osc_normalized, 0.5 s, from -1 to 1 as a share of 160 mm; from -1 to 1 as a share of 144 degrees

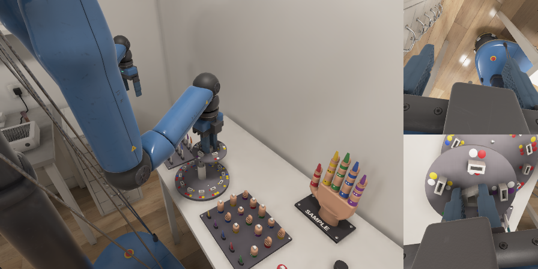R 398 -149 136, 0 0 -100, -100 1 0, 21. L 444 425 157, 0 0 -100, 9 -100 0, 94. Base. Camera -40 -596 634, 55 60 -58, 71 -70 -5

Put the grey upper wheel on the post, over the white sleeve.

[-0.206, 0.039, -0.030, 0.000, -0.001, -0.087, 1.00, 0.000, 0.000, 0.000, 0.000, 0.000, 0.000, -1.00, 0.000, 0.000, 0.000]
